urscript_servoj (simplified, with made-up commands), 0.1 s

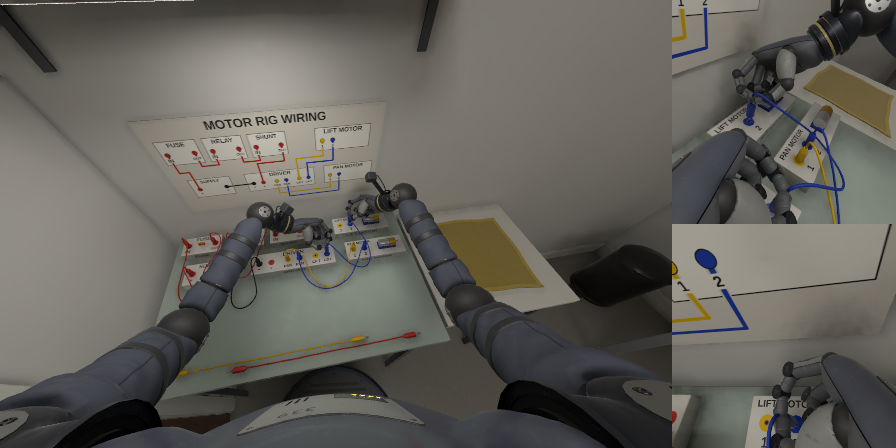R joints 34 12 -22 70 46 -64 35, 633 -68 80, -19 68 -71, 95 -5 -30, 0, tips 19 40 107, 25 50 108, 6 45 62, -10 43 56, -22 42 50. L joints 29 14 -27 75 74 -74 0, 509 9 85, -53 -55 -65, -78 61 13, 0, tips 17 -40 107, 19 -52 108, 7 -45 62, -10 -43 56, -22 -42 51. Torso joints 751. Base. Camera 126 -3 676, 62 -2 -78, -4 -100 0
right: servoj([0.5930, 0.2009, -0.3764, 1.2151, 0.8099, -1.1248, 0.6093])
right: rq_move(255)
right: set_thumb([0.019, 0.040, 0.107])
right: set_index([0.025, 0.050, 0.108])
right: set_middle([0.006, 0.045, 0.062])
right: set_ring([-0.010, 0.043, 0.056])
right: set_little([-0.022, 0.042, 0.050])
left: servoj([0.5137, 0.2393, -0.4783, 1.3026, 1.2829, -1.2887, -0.0066])
left: rq_move(255)
left: set_thumb([0.017, -0.040, 0.107])
left: set_index([0.019, -0.052, 0.108])
left: set_middle([0.007, -0.045, 0.062])
left: set_ring([-0.010, -0.043, 0.056])
left: set_little([-0.022, -0.042, 0.051])
set_torso([0.751])
set_base([0.000, 0.000, 0.0000])

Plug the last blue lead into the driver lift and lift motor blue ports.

right: servoj([0.6012, 0.2160, -0.4004, 1.1891, 0.8462, -1.0949, 0.6001])
right: set_thumb([0.019, 0.048, 0.102])
right: set_index([0.021, 0.044, 0.104])
right: set_ring([-0.011, 0.044, 0.055])
right: set_little([-0.022, 0.042, 0.051])
left: servoj([0.5139, 0.2355, -0.4790, 1.2860, 1.2839, -1.2828, -0.0204])
left: rq_move(254)
left: set_thumb([0.020, -0.056, 0.096])
left: set_index([0.022, -0.037, 0.097])
left: set_ring([-0.011, -0.043, 0.056])
left: set_little([-0.022, -0.042, 0.050])
set_base([0.000, 0.000, -0.0006])
